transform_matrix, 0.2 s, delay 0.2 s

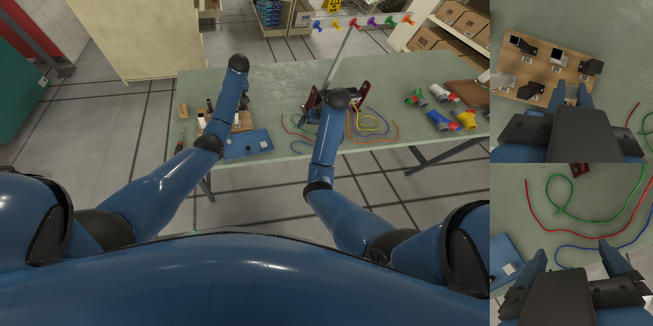R 623 -270 119, 34 0 -94, 0 -100 0, 94. L 760 89 153, 39 14 -91, 32 -95 0, 24. Camera 96 4 697, 48 3 -88, 6 -100 0
right matrix: 0.941 -0.004 0.338 0.623 -0.003 -1.000 -0.003 -0.270 0.338 0.001 -0.941 0.119; gripper: 0.094
left matrix: 0.862 0.320 0.394 0.760 0.289 -0.948 0.136 0.089 0.417 -0.004 -0.909 0.153; gripper: 0.024

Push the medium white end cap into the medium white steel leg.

right matrix: 0.941 -0.004 0.337 0.623 -0.004 -1.000 -0.003 -0.270 0.337 0.001 -0.941 0.119
left matrix: 0.887 0.204 0.415 0.811 0.184 -0.979 0.089 0.145 0.424 -0.003 -0.906 0.153; gripper: 0.000
